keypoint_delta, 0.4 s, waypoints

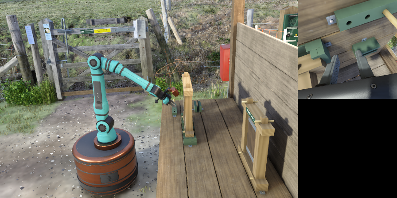R 147 898 2023, 69 70 20, -6 -23 97, 35. Base. Camera 1011, -3 38 93, 100 8 0

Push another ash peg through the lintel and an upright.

R534457651448533464442558466 B500500500
